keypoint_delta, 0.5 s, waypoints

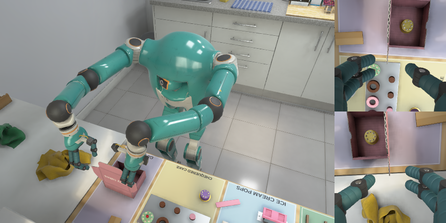R -321 749 551, 18 98 -9, -41 -1 -91, 44, tips 0 -31 145, 12 30 146, -12 30 146. L -147 743 481, -20 98 8, 39 1 92, 43, tips 0 31 145, 12 -30 146, -12 -30 147. Base. Camera 931, -3 68 73, 100 4 0

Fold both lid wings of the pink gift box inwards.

R512541498495499486505499512t500509500i500493500m500493500 L492543503494500488505500513t500493500i500507500m500508500 B500500500
